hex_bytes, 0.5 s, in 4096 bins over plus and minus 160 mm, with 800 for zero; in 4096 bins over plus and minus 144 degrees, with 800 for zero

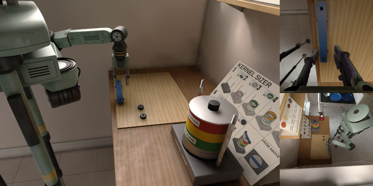R -92 489 884, 0 100 -1, 99 0 14, 47. Base. Camera 593, 1 54 84, 100 -1 0

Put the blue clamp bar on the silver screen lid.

97975C8D58028037F19B0800800800
